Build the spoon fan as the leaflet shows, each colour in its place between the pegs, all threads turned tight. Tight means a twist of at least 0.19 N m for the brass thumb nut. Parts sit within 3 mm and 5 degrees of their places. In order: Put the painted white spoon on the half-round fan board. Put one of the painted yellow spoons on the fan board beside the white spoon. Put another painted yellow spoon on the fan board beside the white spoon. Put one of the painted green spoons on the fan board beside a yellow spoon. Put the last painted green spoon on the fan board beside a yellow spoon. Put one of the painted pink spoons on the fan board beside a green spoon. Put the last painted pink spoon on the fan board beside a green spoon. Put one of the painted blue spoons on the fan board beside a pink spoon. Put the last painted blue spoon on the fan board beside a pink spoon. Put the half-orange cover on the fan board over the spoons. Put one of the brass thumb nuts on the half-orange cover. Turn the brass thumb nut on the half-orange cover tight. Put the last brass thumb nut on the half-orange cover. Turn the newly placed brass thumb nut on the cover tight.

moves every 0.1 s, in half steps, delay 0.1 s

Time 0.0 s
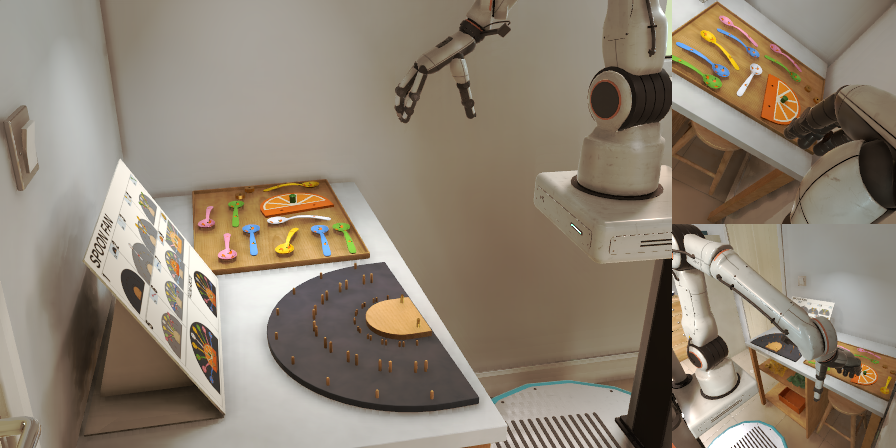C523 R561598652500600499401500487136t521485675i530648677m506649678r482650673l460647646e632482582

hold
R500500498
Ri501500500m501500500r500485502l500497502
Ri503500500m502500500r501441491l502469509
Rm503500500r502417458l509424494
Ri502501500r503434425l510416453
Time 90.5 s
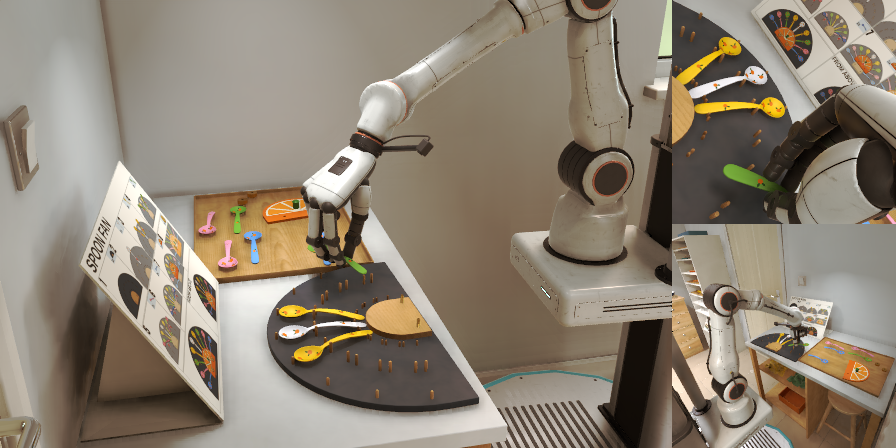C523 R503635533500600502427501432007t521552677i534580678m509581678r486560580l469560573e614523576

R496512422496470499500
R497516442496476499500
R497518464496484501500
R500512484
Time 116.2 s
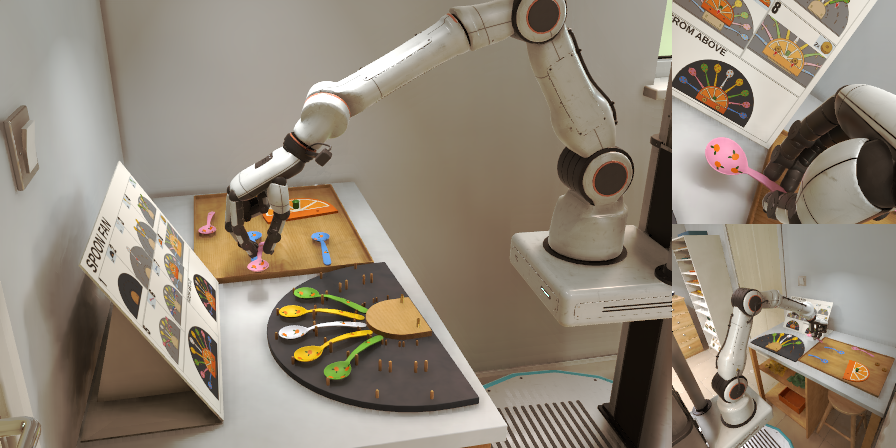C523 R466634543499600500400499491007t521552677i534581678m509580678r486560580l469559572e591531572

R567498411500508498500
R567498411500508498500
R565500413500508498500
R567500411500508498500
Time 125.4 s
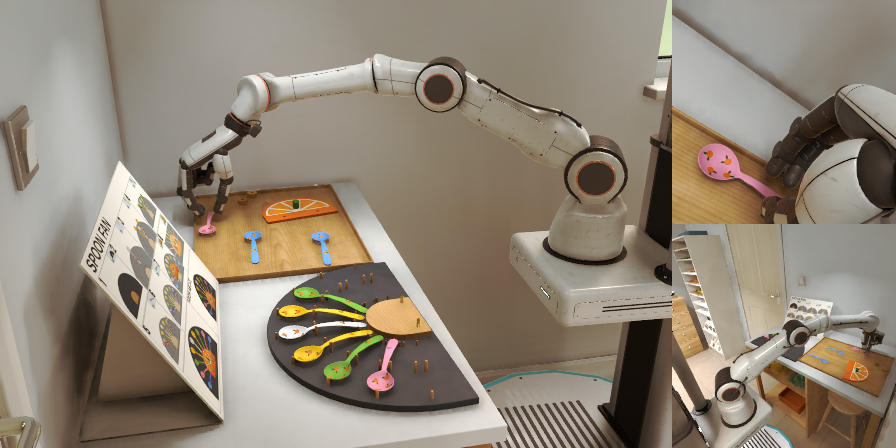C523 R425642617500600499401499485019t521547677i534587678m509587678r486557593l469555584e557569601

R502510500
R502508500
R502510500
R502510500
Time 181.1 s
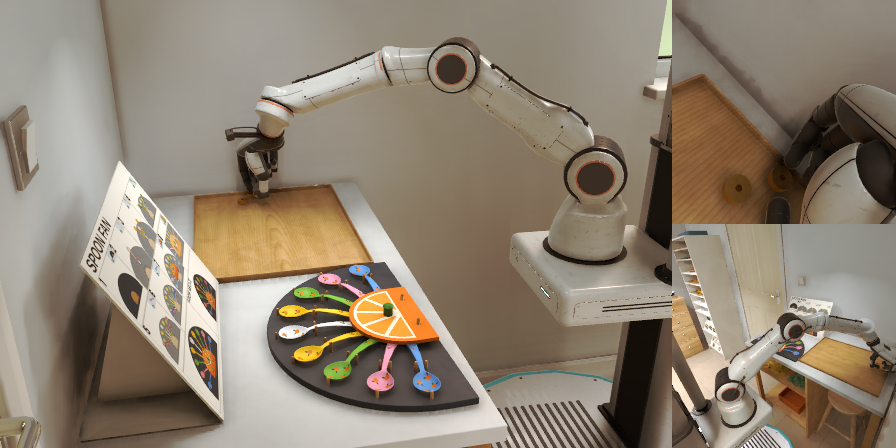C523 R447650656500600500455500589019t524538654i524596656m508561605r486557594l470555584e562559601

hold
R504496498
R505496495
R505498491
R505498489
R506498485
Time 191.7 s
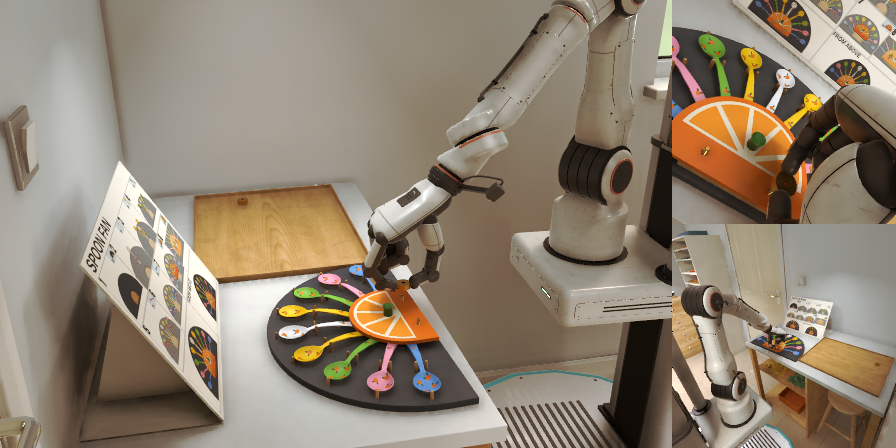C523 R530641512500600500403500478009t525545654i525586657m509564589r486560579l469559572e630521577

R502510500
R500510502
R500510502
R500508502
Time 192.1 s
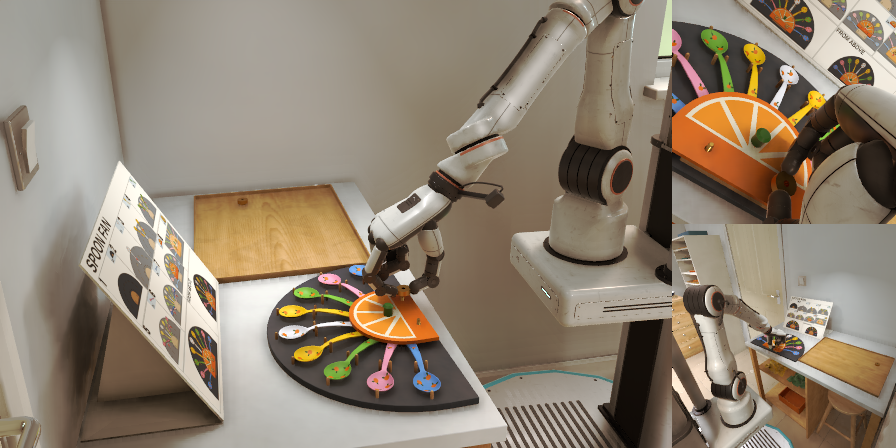C523 R530644512500600500403500478009t525545654i525586657m509564589r486561579l469559572e629521576

R500510502
R500510502
hold
R502498502
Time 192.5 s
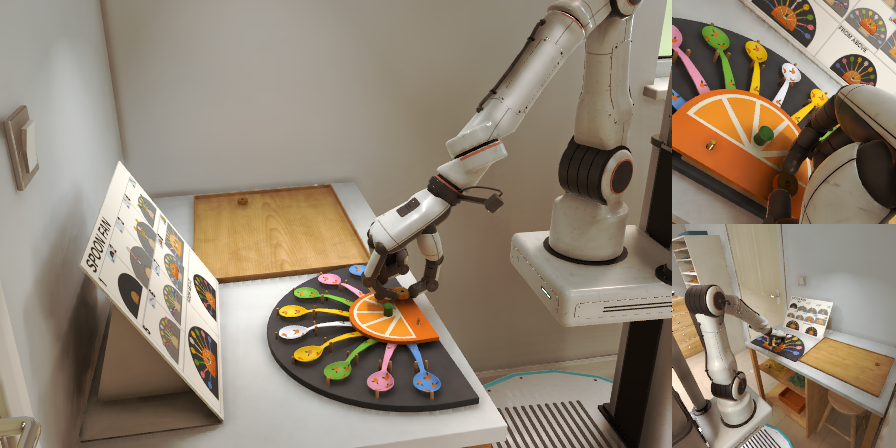C523 R530646512500600500403500478008t525546654i525586657m509564589r486561579l469559572e627521575

hold
hold
hold
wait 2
R502500504500524500500i501494497
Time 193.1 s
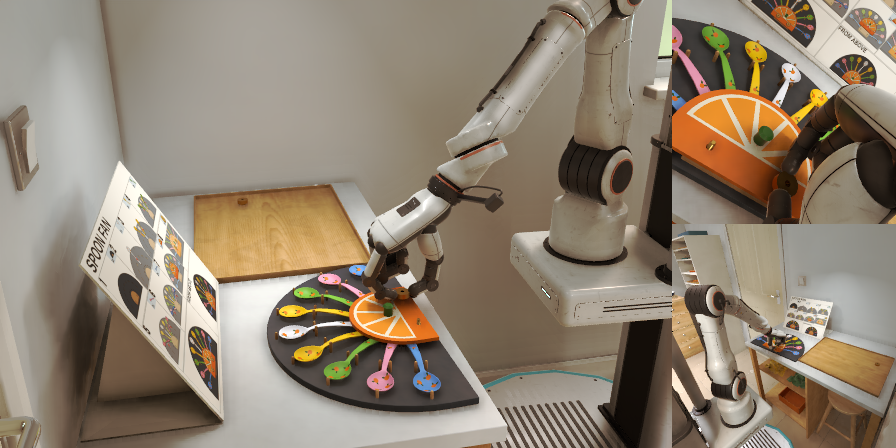C523 R530645512500600500403500478008t525546654i525586657m509564589r486561579l469559572e628521575

R502500504500550500500t500505498
R502500502500560500500
R502500502500568500500
R502500502500584500500
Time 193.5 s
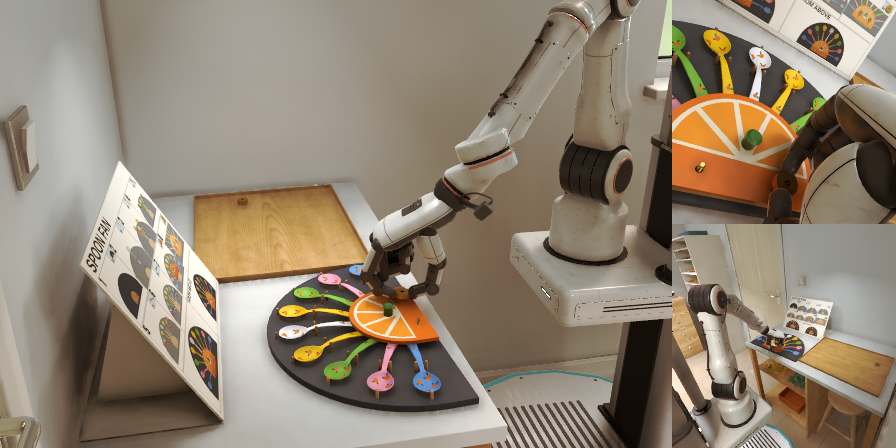C523 R530645512500600499401501513008t525546654i525586657m509564589r486561579l469559572e625521572

R502500504502594500500
R502500504502602500500
R502500502502606498500
R502502502502604498500
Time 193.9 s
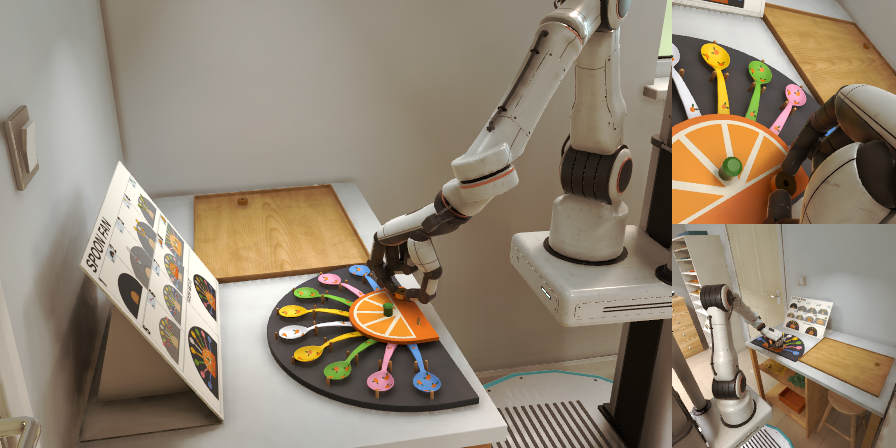C523 R530645512499600499435500576008t525545654i525586656m509564589r486561579l469559572e615525559

R502502502502592498500
R502502502500568498500
R502500504500540498500t500503499i500497499
R502500504500520498500t500501500i500499500
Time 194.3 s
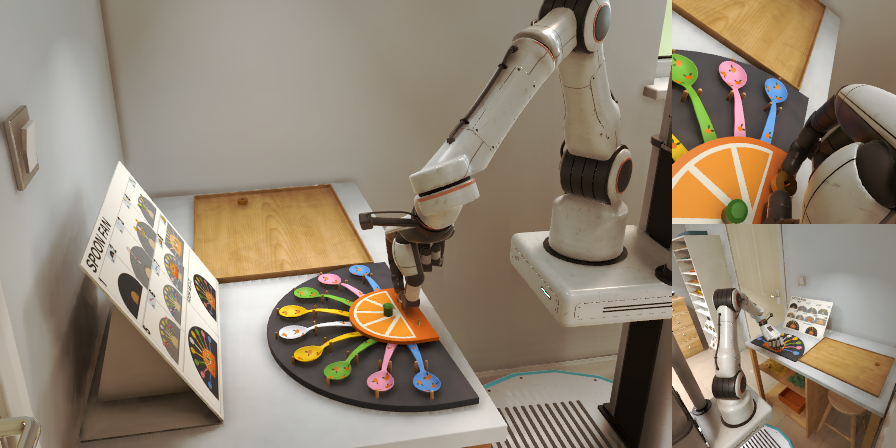C523 R531645512499600500489500599008t525545654i525585656m509564589r486561579l469559572e603532547

Rt500499500i500501500
Rt500499500i500502500
Rt500498500i499503500
Rt500498500
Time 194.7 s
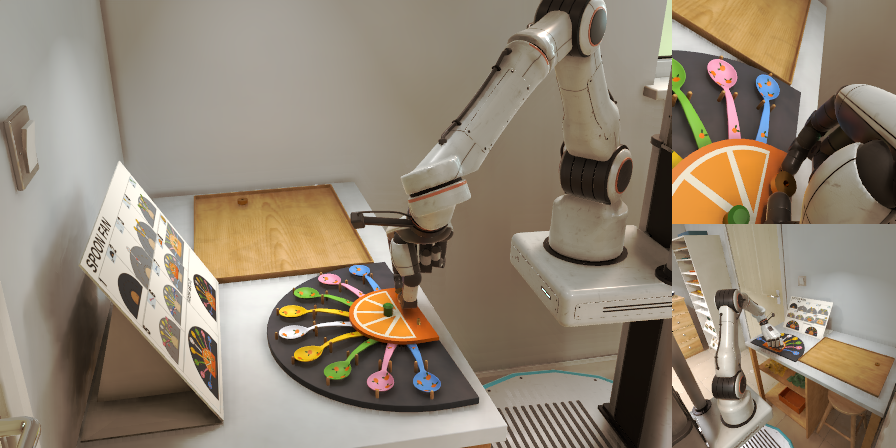C523 R531645512500600500494500600011t525543654i525587656m509564589r486561579l469559572e601534546

Ri500502500
R500498502500496500500
R500498500500490500500i500502500m500499502r500499501l500499501
R498498500500470500500t500501500m500499507r500500505l501497504
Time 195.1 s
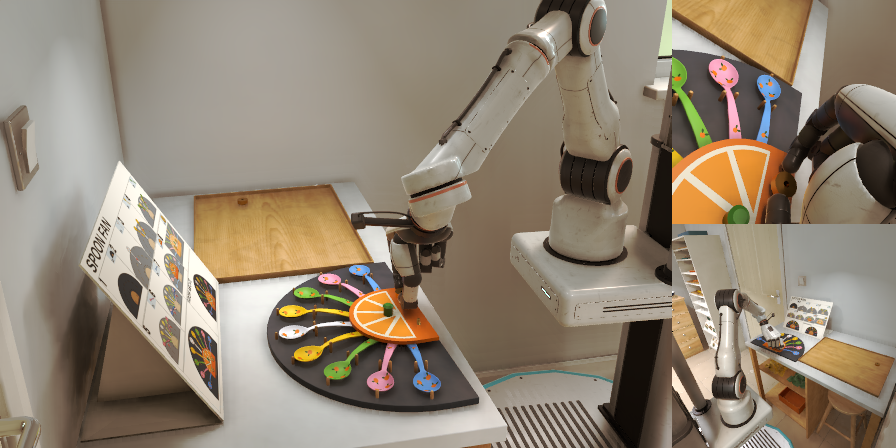C523 R531646512500600500492500600014t525541654i525589656m509564589r486560579l469559572e601533546

R498498502500434500500m500499508r500498505l501497508
R501496504500406500500m500500509r500498510l500500505
R500494502498398502500m500500508r500498507l500500503
R502496500498394502500m500500503r500499506l501500502
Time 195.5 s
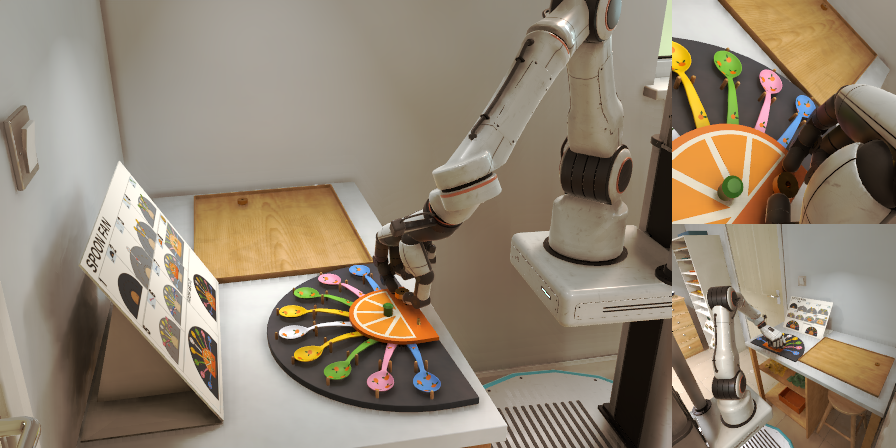C523 R530646512501600500443500582014t525541654i525591656m509563600r486558589l469557579e609528552

R502496502498396502500m500500502l501500502
R502496502498404502500m500499502r500500502l500500502
R502496502498412502500m500500502l500500502
R502496502498424502500m500500502r500500501l500500502
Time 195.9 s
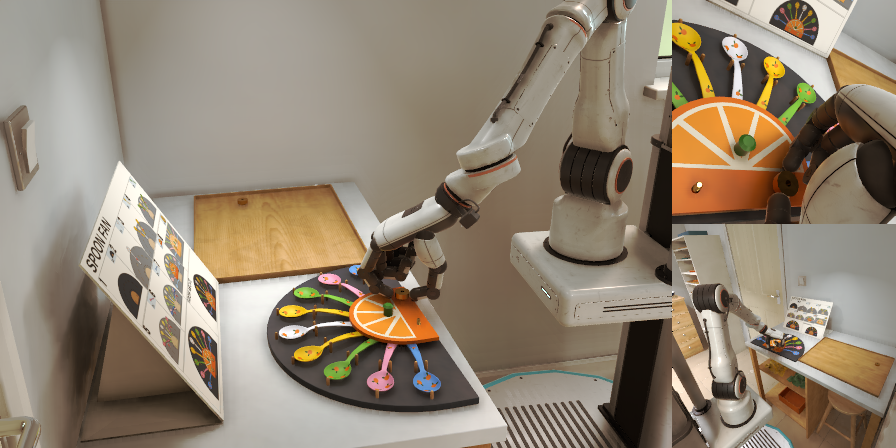C523 R530646512501600501402501520013t525542654i525591656m509562604r486557593l469556582e622522568

R500496502498436500500t499504500i500496500l501499502
R500496502498460500500t499505500i500495500
R498496502496482502500i501495500m500500501
R500498502496502502500t500499501i500500499
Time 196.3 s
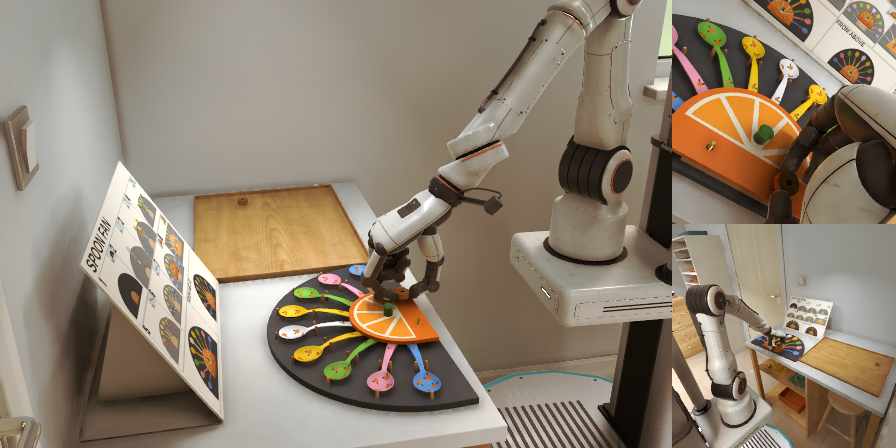C523 R530646512501600501402501480008t524545654i525589657m509562605r486557594l470555584e627521574

R501498504498524500500t500500499i500498498m500500499r500500499
R500498502500550500500t501502498i501496498m500500496r500501496l500501497
R500498502500570500500t501504498i501494498m500499495r500500496l501501496
R502500502500582500500m500500495r500500496
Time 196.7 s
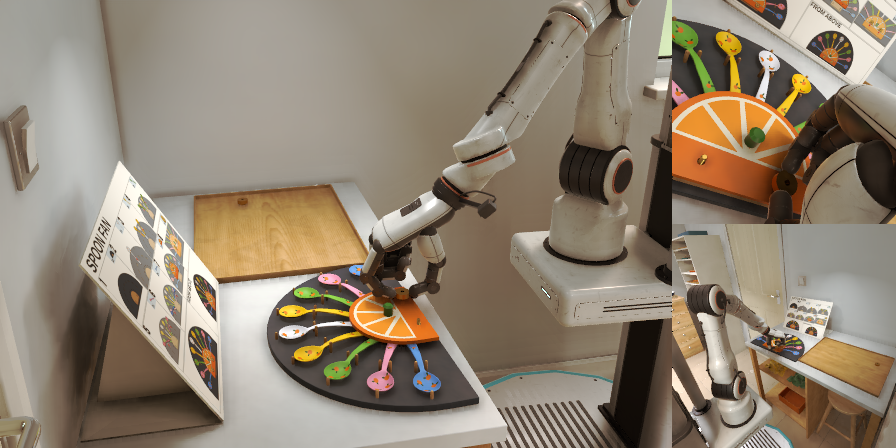C523 R530645512500600500400500505008t524545654i525587656m509562602r486558591l470556582e626521573

R502500502500594500500t501505498i501494498m500500495r500500496l501501497
R500500502502600500500m500500496r500500496l501501497
R502500500502602498500m500500496r500501496l500501497
R502500500502606498500t501506498m500500496r500501496l500501497
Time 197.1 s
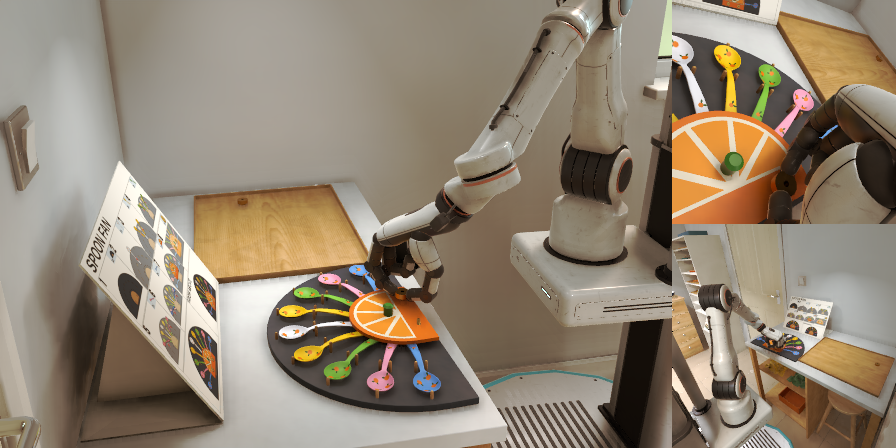C523 R530645512499600499435500576007t524545654i526585656m509561596r486558586l470557577e613526557

R502500502502606498500i500496498m500500496r499501496l500501497
R502502502501586496500m500501496r499501496l500501497
R500502500499550496500
R500500502t500503499i500498499m500500499r500500499
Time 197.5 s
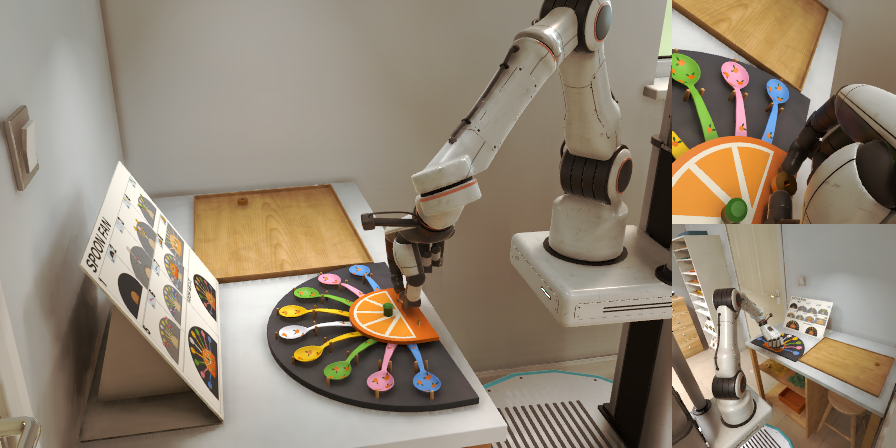C523 R531645512499600500488500599008t524545654i525585656m509562591r486559581l469559574e603532547

R500500502500496498500t500499500i501500500m500499502r500500502l500499502
R501500504500464498500i500501500
R501500504500426500500t500498500i500501500
R500496502500402500500t500498500i499502500l501500500
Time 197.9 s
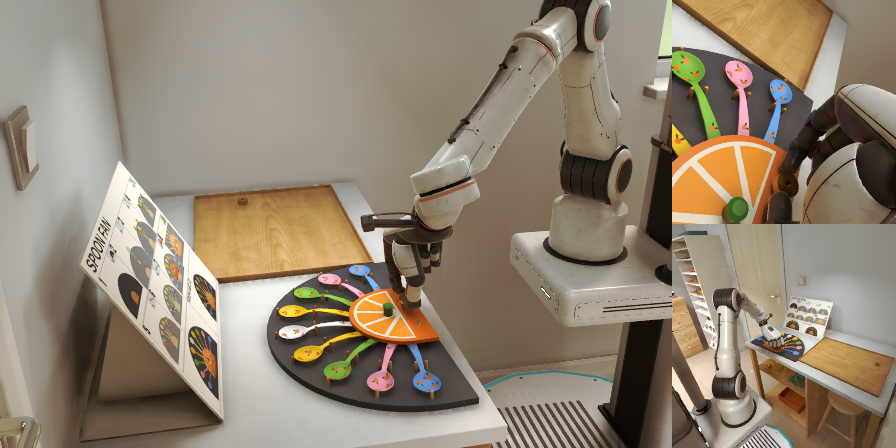C523 R530646512500600500473500596010t524543654i525587656m509561592r486558583l469558575e603532547

R502496502500396500500t500498500i500502500
R502496502500394502500
R502496502498400502500t500499500
R502496502498404502500t500501500i499502500m500500506r500498504l500499502
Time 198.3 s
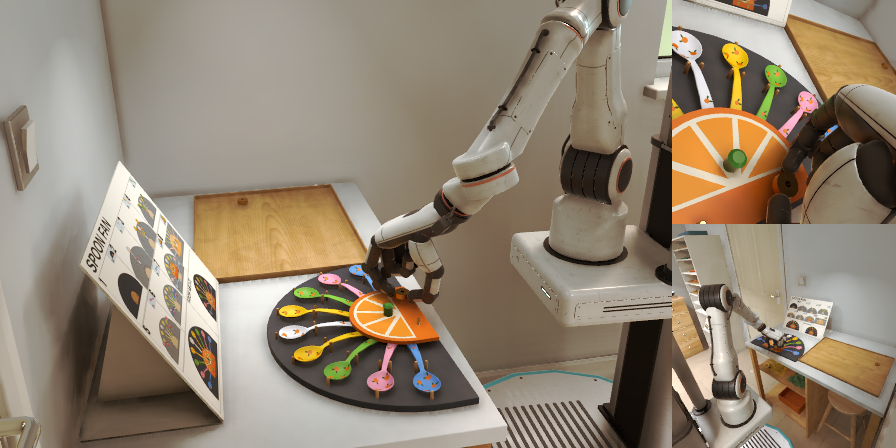C523 R530646512501600501413501549013t524541654i525589656m509561592r486558583l469558575e616524561

R502496502498418502500m500500509r500499506
R502496502498426500500m500500509r500499506l501497505
R500496502496440501500t500506500i500495500m500501507r500500507l501498508
R498496502496462502500i500495500
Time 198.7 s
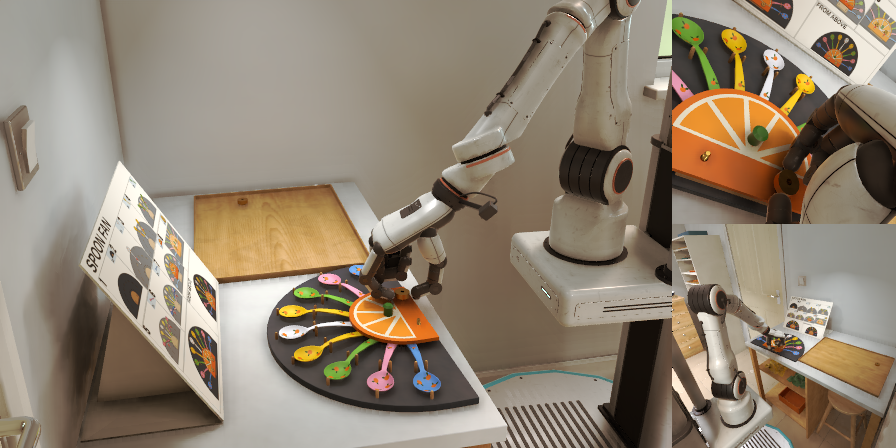C523 R530646512501600502401501490012t524542654i525591656m509561602r486557590l470555580e625521573

Ri500495500
R500498502498506500500t500499500i500499499
R502498502498530500500t501501499i501497498m500500498r500501498l500501498
R502498502500556500500t501504498i501495497m500499495r500500496l501500496
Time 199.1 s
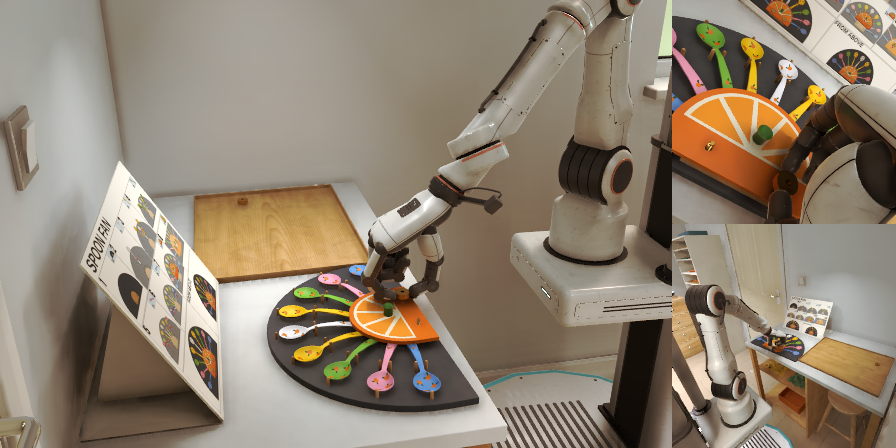C523 R530646512501600500401501485009t524545654i525588657m509562605r486557594l470555585e627521575

R500498502500572500500r500500496l501501496
R500500502500584500500t500505499i501494498m500500495r500500496l501501496
R500500502500596500500t500505498m500500495r500500496l501501496
R500498502502600500500m500500496r500501496
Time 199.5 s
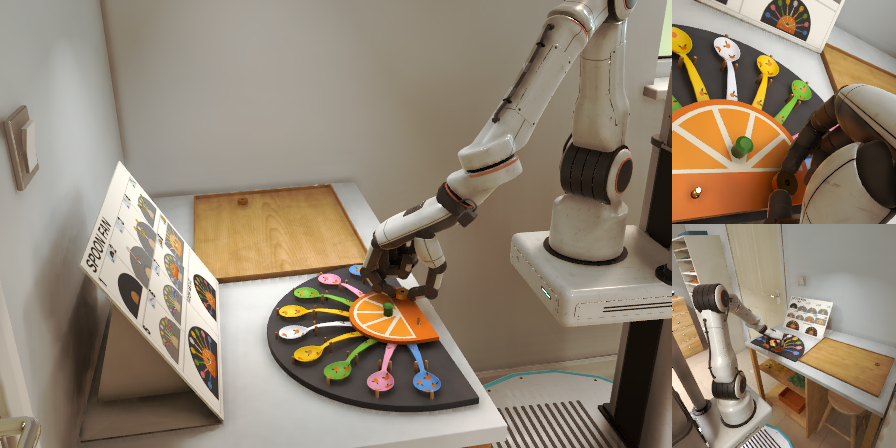C523 R530645512500600499409501541007t524545654i525586656m509562598r486557588l470557579e622522568

R502500502502604498500t501506498m500500496r500501496l500501497
R502500502502604498500m500500496r500501496l500501497
R502500502502602498500m500500496r499501496l500501497
R502502502501580496500m500501497r499501497l500501497
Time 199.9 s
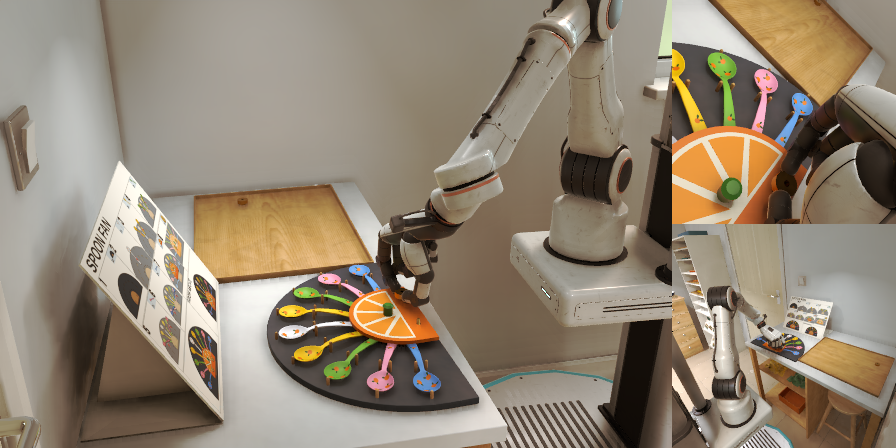C523 R531645512499600499464500593007t524545655i526586656m509561593r486558583l470558575e609528552

R502502502499544496500
R500500502500508498500t500502499i500498499m500501500l501500500
R501500504500478498500t500499500i500501500m500499502r501500502l500499502
R501500504500444500500t500499500
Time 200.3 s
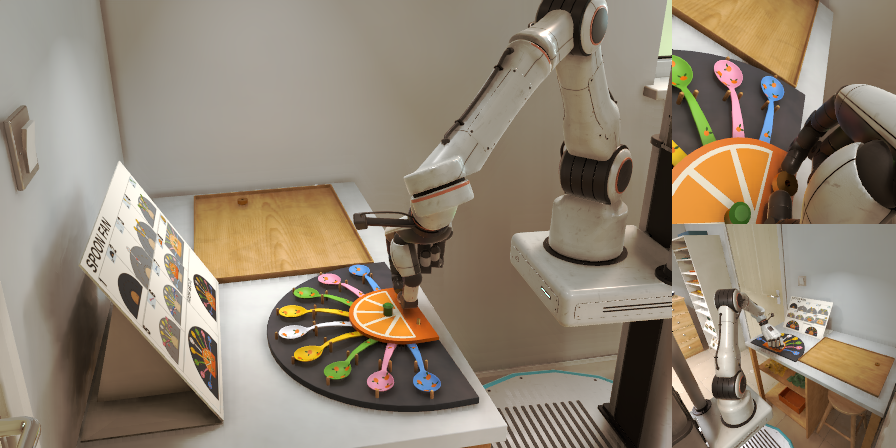C523 R531646512500600500488500599008t524545654i525586656m509563591r486559581l470558573e601533546

R500498502500414500500t500498500i500502500m500499501
R502496502500398500500t500498500i500502500l501500500
R502496502500394500500t500498500i500502500
R502496502498400502500t500498500
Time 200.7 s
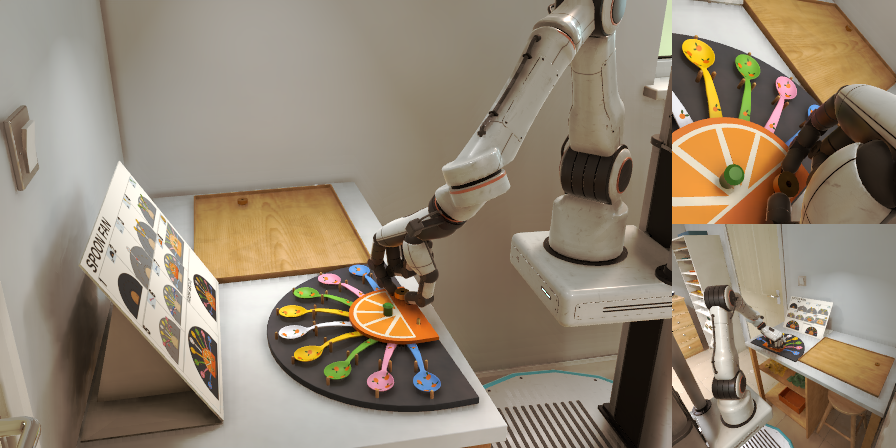C523 R530646512501600501430500571012t525542655i525589656m509561592r487558583l469558575e612527555

R502496502498404502500t500499500i500502500m500500501r499499501l500500501
R502496502498410502500t500501500i499501500m500500507r499500504l500500504
R502496500498428502500i499501500m500500509r499500505l500499504
R502496502496436501500m500501509r500500505l500500504
